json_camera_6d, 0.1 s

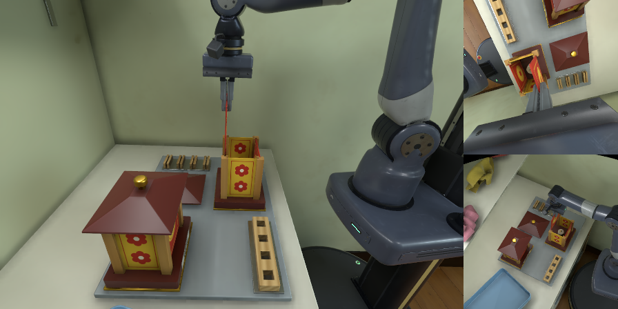R -13 -122 587, -4 86 50, -100 -3 -2, 2. Base. Camera 477, 4 -86 -50
{"arm": {"position": [-0.013, -0.122, 0.587], "rotation": [0.001, 0.502, -0.865, -0.999, -0.033, -0.020], "gripper": 0.002}, "base": [0.000, 0.000, 0.000]}

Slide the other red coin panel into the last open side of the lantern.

{"arm": {"position": [-0.014, -0.118, 0.590], "rotation": [0.001, 0.502, -0.865, -0.999, -0.033, -0.020], "gripper": 0.000}, "base": [0.000, 0.000, 0.000]}
